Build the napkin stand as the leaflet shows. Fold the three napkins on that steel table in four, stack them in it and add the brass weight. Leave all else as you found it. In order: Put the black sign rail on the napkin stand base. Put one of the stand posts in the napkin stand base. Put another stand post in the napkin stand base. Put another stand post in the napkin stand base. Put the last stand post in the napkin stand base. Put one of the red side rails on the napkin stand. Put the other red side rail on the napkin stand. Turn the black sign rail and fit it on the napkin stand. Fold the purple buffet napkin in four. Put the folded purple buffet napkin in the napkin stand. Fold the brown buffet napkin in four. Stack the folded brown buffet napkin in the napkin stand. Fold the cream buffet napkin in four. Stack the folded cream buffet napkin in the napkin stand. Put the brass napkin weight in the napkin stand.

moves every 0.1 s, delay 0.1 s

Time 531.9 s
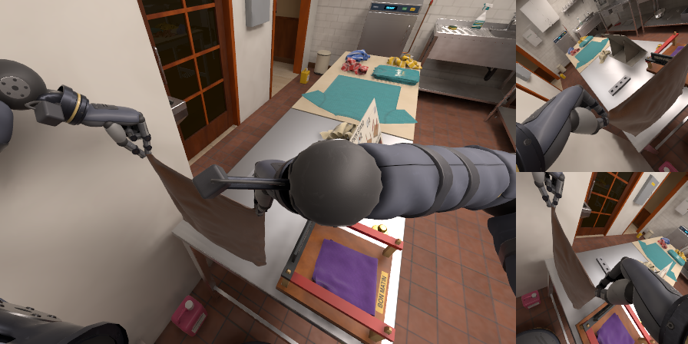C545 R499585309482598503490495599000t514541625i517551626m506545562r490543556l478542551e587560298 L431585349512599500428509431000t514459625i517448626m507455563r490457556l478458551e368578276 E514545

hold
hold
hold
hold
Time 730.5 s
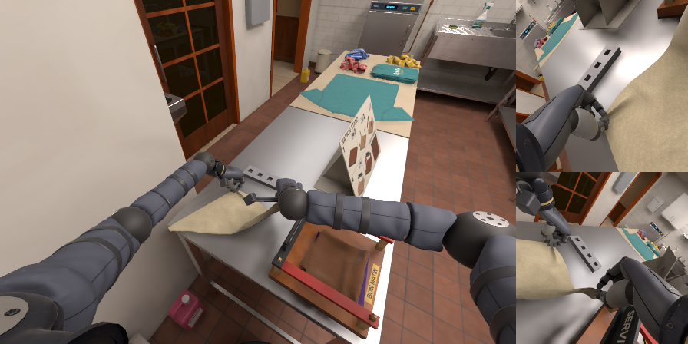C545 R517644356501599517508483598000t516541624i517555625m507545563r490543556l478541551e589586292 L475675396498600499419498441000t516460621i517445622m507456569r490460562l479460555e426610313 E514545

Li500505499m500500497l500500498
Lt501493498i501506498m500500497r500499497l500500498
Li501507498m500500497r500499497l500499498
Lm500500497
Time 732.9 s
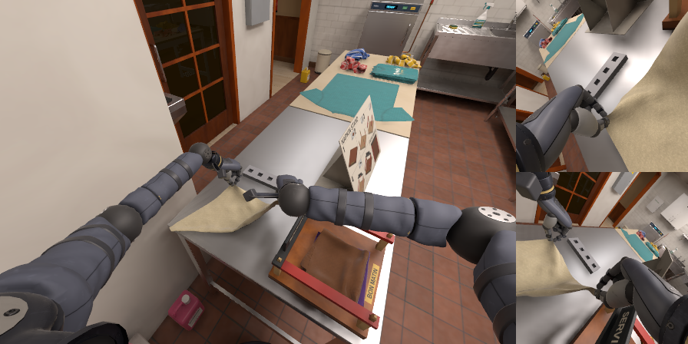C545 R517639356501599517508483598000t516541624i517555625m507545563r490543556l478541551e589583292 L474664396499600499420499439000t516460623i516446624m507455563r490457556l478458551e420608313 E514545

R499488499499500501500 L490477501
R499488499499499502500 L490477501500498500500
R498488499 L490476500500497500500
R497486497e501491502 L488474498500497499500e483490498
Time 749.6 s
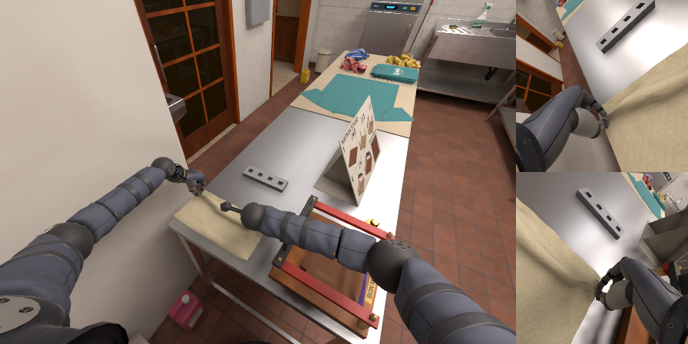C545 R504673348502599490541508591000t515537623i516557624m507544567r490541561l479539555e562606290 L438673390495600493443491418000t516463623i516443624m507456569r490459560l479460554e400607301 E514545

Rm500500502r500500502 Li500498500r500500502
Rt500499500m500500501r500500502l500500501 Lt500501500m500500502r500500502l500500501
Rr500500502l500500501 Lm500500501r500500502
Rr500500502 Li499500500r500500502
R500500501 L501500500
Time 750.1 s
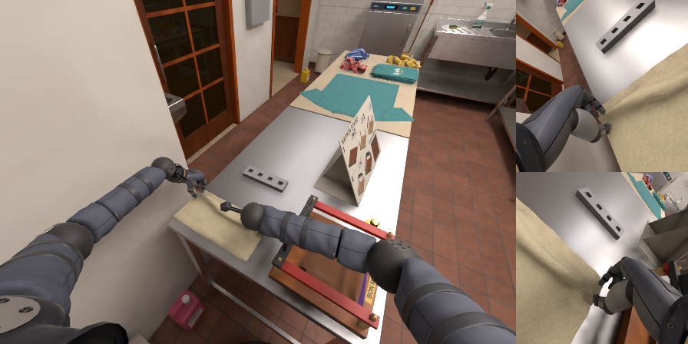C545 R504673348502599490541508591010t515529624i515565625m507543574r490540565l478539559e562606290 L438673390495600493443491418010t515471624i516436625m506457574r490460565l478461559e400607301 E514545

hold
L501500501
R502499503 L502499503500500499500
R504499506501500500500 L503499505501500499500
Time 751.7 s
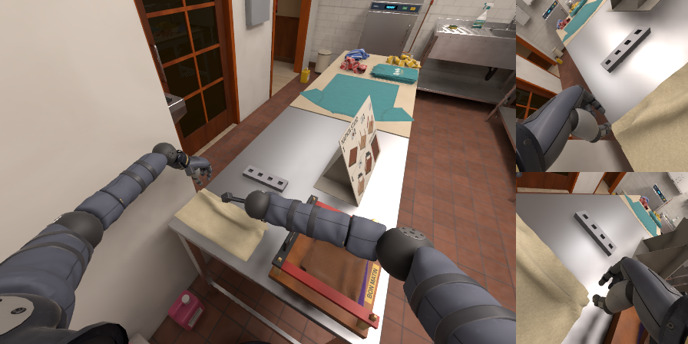C545 R506661355505600498531500595010t515529624i515565625m507543574r490540566l478539560e566600293 L445661397499600499432499427010t515471624i515435625m506457574r490460566l478461559e404605306 E514545

R498493500 L501493500
Re500496502
R500500500
hold
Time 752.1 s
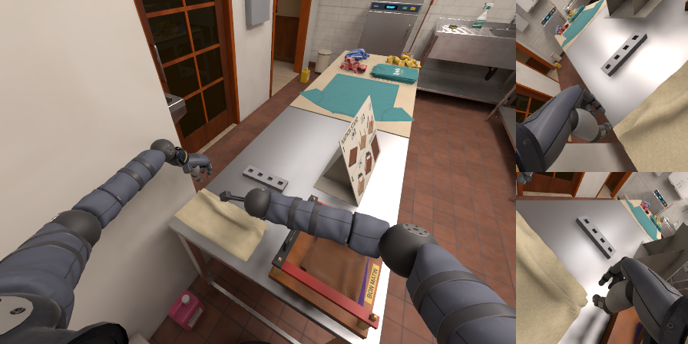C545 R505659355505600499528500596010t515529624i515565625m507543574r490540566l478539560e567599294 L445658397500600500430500429010t515471624i515435625m506457574r490460566l478461559e403604307 E514545

R500500499t500495500i500504500 L501500500500501500500t500505500i500495500
R497498498500497500500t500487500i500513500 L503498499500504500500t500513500i500487500
R493496497500493500500t500480500i500520500 L506495497500507499500t500521500i500479500
R489493495500490500500t500481500i500519500 L510493494500511499500t500519500i500481500
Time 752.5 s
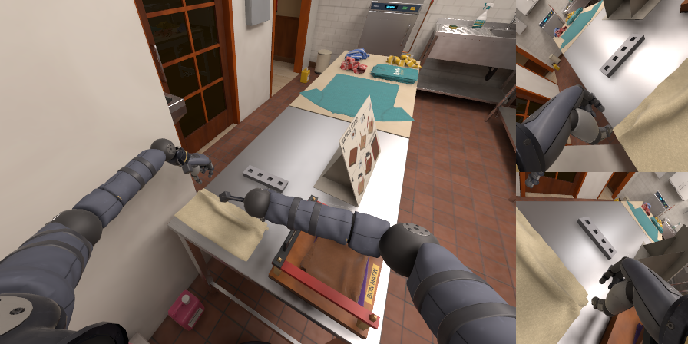C545 R504658355505600499525500597022t515521624i515573626m507543574r490540566l478539560e567598294 L446658397500600500427500432023t515480624i515427625m506457574r490460566l478461559e403604307 E514545

R485491493501487501500t500487500i500512500 L513491493500515499500i500488500
R484490492501485501500 L514490493501517499500
R484490493501485500500 L514490493501517500500
R484490493501485500500 L515490492500517500500
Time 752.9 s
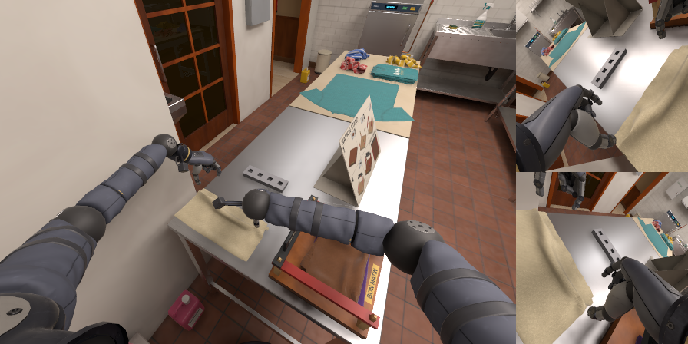C545 R498654352504600501506499600046t515505624i515589626m507543574r490540566l478539560e568597294 L451654394501600501414502450046t515495624i515411625m506457574r490460566l478461559e405603309 E514545

R483491492500485501500e502492504 L515490492500517499500
R484491493500486501500 L514491493500517499500
R484491494501486501500 L514493492500517499500
R484493494501485501500 L514493492500517499500
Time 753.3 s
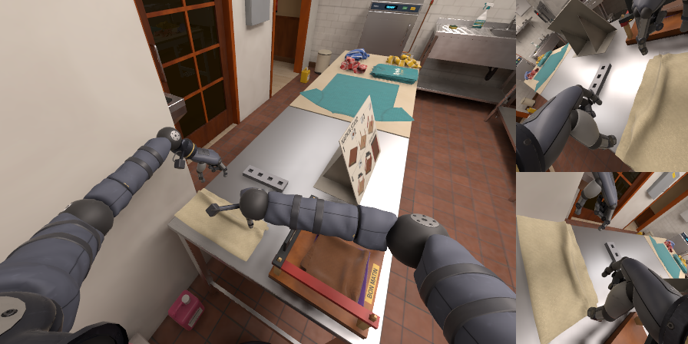C545 R491650349504600503484498599047t515504624i515589626m507543574r490540566l478539560e569594296 L457650391502600501404502473046t515496624i515411625m506457574r490460566l478461559e408601312 E514545

R484495496501485500500 L514495491500517499500
R484498497500485500500 L515497491500517500500
R484500498499486501500 L515500490500517500500
R485503500499486501500 L516501490500517500500
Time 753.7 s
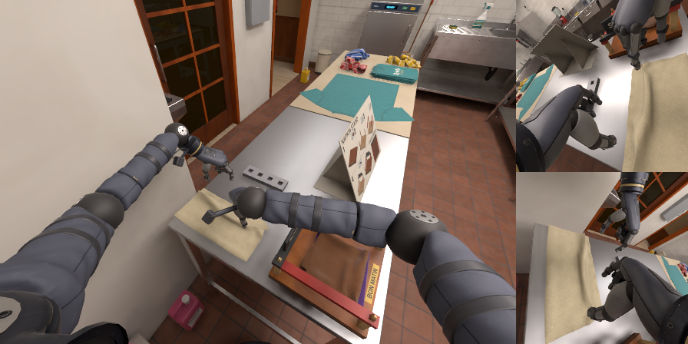C545 R484648348503600504464497593047t515504624i515589626m507543574r490540566l478539560e568592297 L463648387503600500400503496046t515496624i515411625m506457574r490460566l478461559e413600315 E514545

R484504501499485501500 L517504488500517501500
R484506502499485500500 L517507487500517501500
R484508503499485500500e488506499 L517509487500516501500
R484509504499485501500 L517510487500516501500
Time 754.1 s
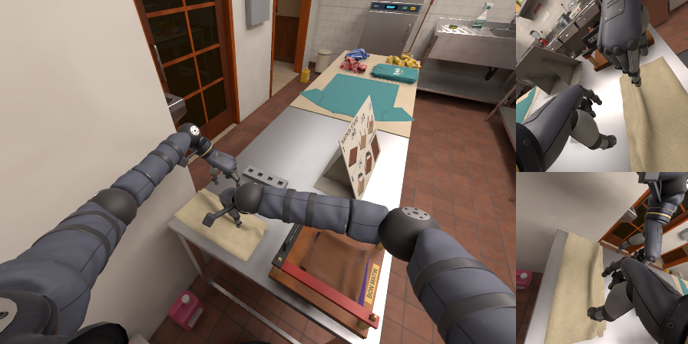C545 R476651348501600503442499582047t515504624i515589626m507543574r490540566l478539560e565591298 L471651382502600500403502525046t515496624i515411625m506457574r490460566l478461559e419600318 E514545

R484510504499485501500 L517510487500517501500
R484510504499485500500 L516510486500517501500
R484510504499485500500 L516509487501516501500
R487508503499488500500 L513507489501513501500
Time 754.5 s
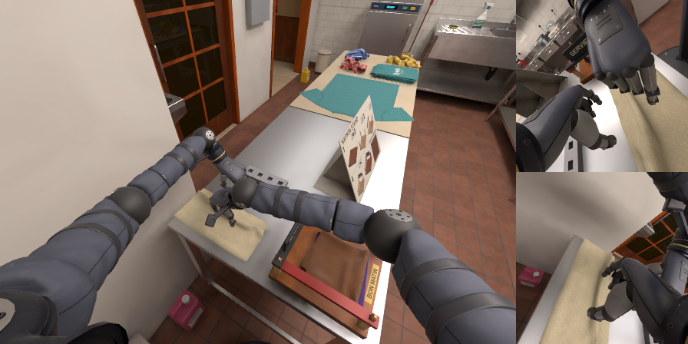C545 R469655350501600501425500566047t515504624i515589626m507543574r490540566l478539560e558592298 L478655376501600500412501548046t515496624i515411625m506457574r490460566l478461559e426601320 E514545

R491505502499492501500 L510505492500510500500
R496502501500496501500 L505503496
hold
R500500500
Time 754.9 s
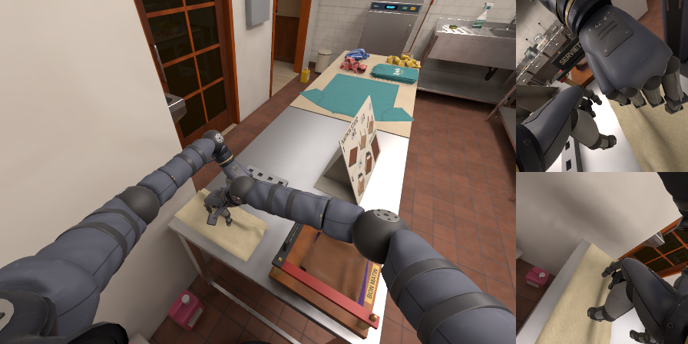C545 R466657351500600500419500558047t515504624i515589626m507543574r490540566l478539560e553593298 L481657373500600500419500558046t515496624i515411625m506457574r490460566l478461559e431601320 E514545

L500500500500500500500
hold
B500500501
B500500510
B500500524
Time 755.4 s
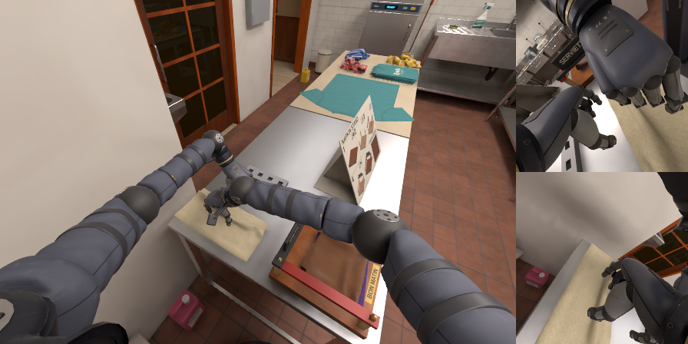C545 R466657351500600500419500558047t515504624i515589626m507543574r490540566l478539560e553593298 L481657373500600500419500558046t515496624i515411625m506457574r490460566l478461559e431601320 E514545

L498500499 B500500532
B500500526
hold
L502499500
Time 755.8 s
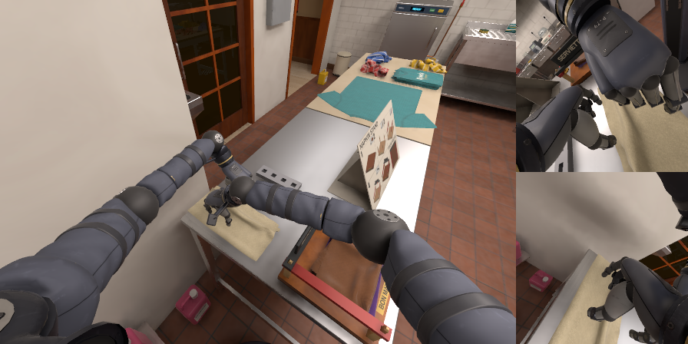C545 R466657351500600500419500558047t515504624i515589626m507543574r490540566l478539560e555593297 L482657373501600500419501558046t515496624i515411625m506457574r490460566l478461559e432601321 E514545

R504500500500500500500 L504499500
hold
hold
hold
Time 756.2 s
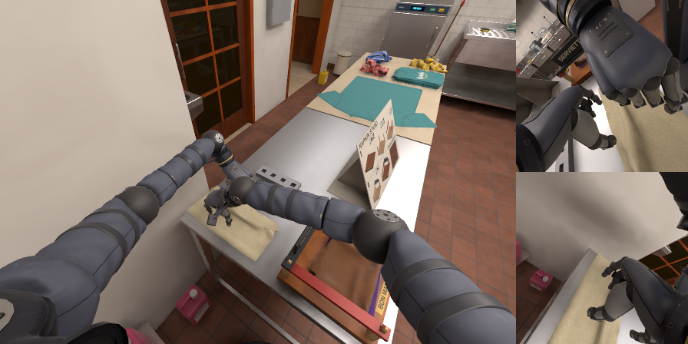C545 R465657351500600500419500558047t515504624i515589626m507543574r490540566l478539560e552593298 L481657373500600500419500558046t515496624i515411625m506457574r490460566l478461559e430601320 E514545

hold
R501499500
hold
hold
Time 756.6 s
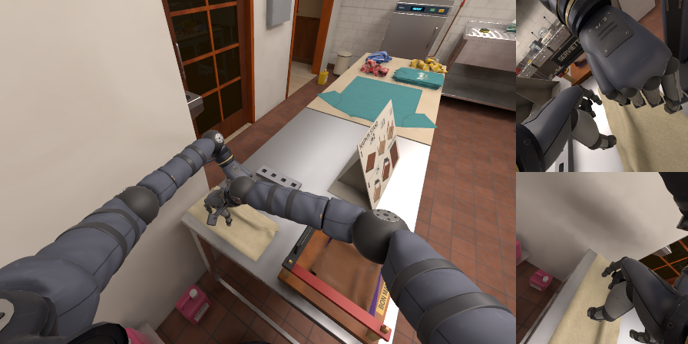C545 R466657351500600500419500558047t515504624i515589626m507543574r490540566l478539560e553593298 L481657373500600500419500558046t515496624i515411625m506457574r490460566l478461559e431601320 E514545

R499506500 L499506499
R499512500 L498512499
R499519500500501500500e494514493 L499519498500501500500
R499524500e491519490 L499523498
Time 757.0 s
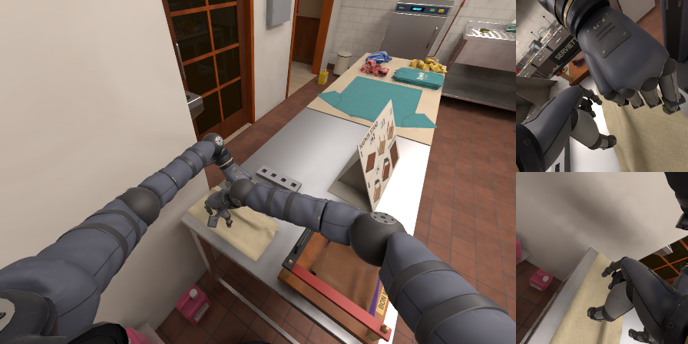C545 R466661351500600500419500558047t515504624i515589626m507543574r490540566l478539560e552594297 L481661373500600500419500558046t515496624i515411625m506457574r490460566l478461559e432602320 E514545

R499524500e491517490 L499524498499501499500
R499519500501501501500 L499520499
R499514500 L500514500
R500510500 L500509501
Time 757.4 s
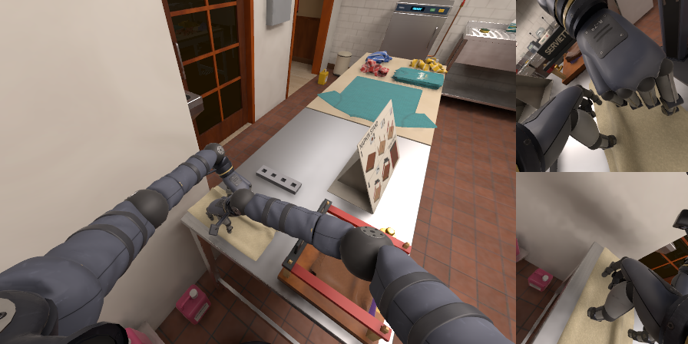C545 R465670351499600500420499560047t515504624i515589626m507543574r490540566l478539560e549601293 L480670372501600499420502559046t515496624i515411625m506457574r490460566l478461559e436603320 E514545

R500507500 L501506501
R500507499 L501506501
R500505499 L501506501
R500503500 L500504500
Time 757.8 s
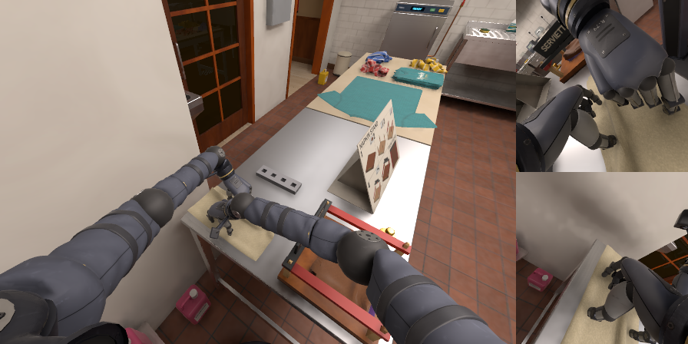C545 R465673351499600500420499560047t515504624i515589626m507543574r490540566l478539560e547602292 L481673373501600499419502559046t515496624i515411625m506457574r490460566l478461559e439603320 E514545

L500502500
R500501500
hold
hold
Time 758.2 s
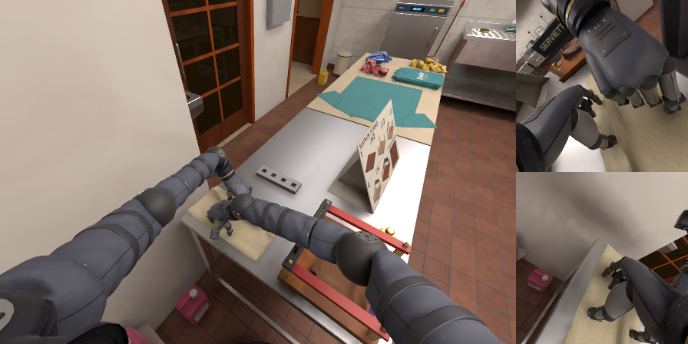C545 R465674351499600501420499560047t515504624i515589626m507543574r490540566l478539560e547603292 L481674373501600499420501559046t515496624i515411625m506457574r490460566l478461559e440603321 E514545

Rt500505500i500497500 Lt500495500i500504500
Ri500496500 Lt500494500i500505500
Rt500505500 Li500505500
Rt500505500i500496500 Lt500495500i500505500
Ri500496500 Lt500495500i500505500
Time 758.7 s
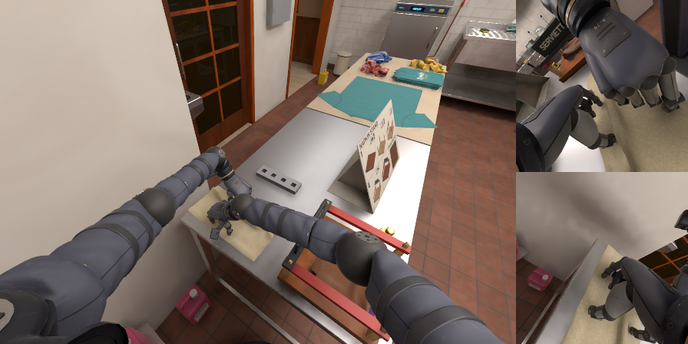C545 R465674351499600501420499560041t515508624i515585626m507543574r490540566l478539560e547603292 L481674373501600499420501559041t515492624i515416625m506457574r490460566l478461559e440603321 E514545

Rt500504500i500496500 Li500505500
Rt500504500i500496500 Lt501495500i500505500
Ri500495500 Li500505500
Rt500504500i500495500 Lt501496500i500505500
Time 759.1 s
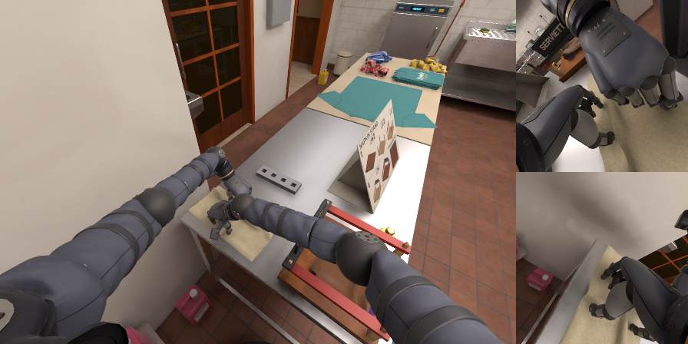C545 R465674351499600501420499560035t515512624i515581626m507543574r490540566l478539560e547603292 L481674373501600499420501559034t514488624i515422625m506457574r490460566l478461559e440603321 E514545

Rt500504500i500495500 Lt500496500i500505500
Rt500504500i500494500 Lt500495500i500505500
Rt500504500i500494500 Li500505500
Rt500504500i500494500 Lt500495500i500505500
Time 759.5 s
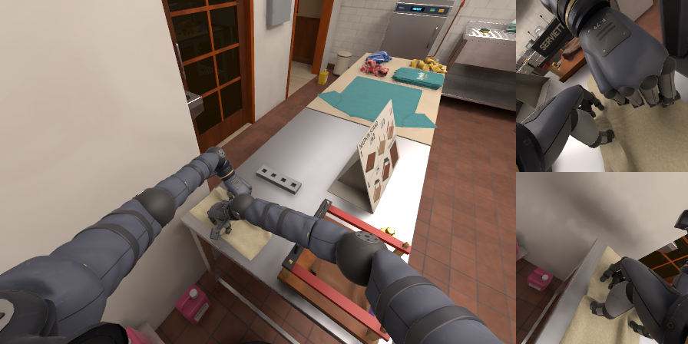C545 R465674351499600501420499560028t515516624i515574626m507543574r490540566l478539560e547603292 L481674373501600499420501559028t515485624i515427625m506457574r490460566l478461559e440603321 E514545

Rt500504500i500494500 Lt500496500i500505500
Rt500504500i500494500 Lt500496500i500505500
Rt500505500i500494500 Lt500496500i500506500
Rt500505500i500493500 Lt500496500i500506500
